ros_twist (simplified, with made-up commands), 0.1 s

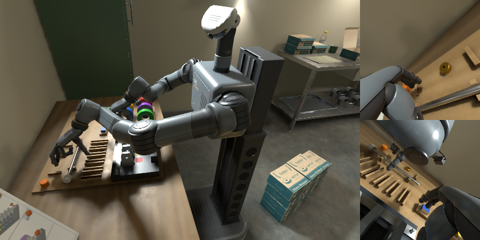R 486 -155 83, 5 1 -100, 100 -6 5, 96, tips 17 -13 122, 29 106 123, 6 107 124, -13 40 67. L 685 9 48, -4 25 -97, -95 -30 -4, 96, tips 17 13 122, 29 -104 124, 6 -107 124, -13 -40 66. Base. Camera 394 718 673, -20 -80 -56, -97 23 2

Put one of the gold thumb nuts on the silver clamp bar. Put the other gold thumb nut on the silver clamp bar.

right_twist: {linear: {x: 0.029, y: -0.032, z: 0.069}, angular: {x: -0.01, y: 0.04, z: 0.09}}
right_gripper: {position: 0.094}
right_thumb: {thumb_x: 0.002, thumb_y: 0.040, thumb_z: 0.008}
right_index: {index_x: -0.006, index_y: -0.066, index_z: 0.010}
right_middle: {middle_x: 0.000, middle_y: -0.041, middle_z: 0.000}
right_ring: {ring_x: 0.000, ring_y: 0.000, ring_z: 0.000}
left_twist: {linear: {x: 0.030, y: -0.029, z: 0.069}, angular: {x: -0.13, y: -0.02, z: -0.09}}
left_gripper: {position: 0.090}
left_thumb: {thumb_x: 0.000, thumb_y: -0.067, thumb_z: 0.004}
left_index: {index_x: -0.008, index_y: 0.047, index_z: 0.005}
left_middle: {middle_x: 0.000, middle_y: 0.041, middle_z: 0.000}
left_ring: {ring_x: 0.000, ring_y: 0.000, ring_z: 0.000}
cmd_vel: {linear: {x: 0.000, y: 0.000}, angular: {z: 0.00}}
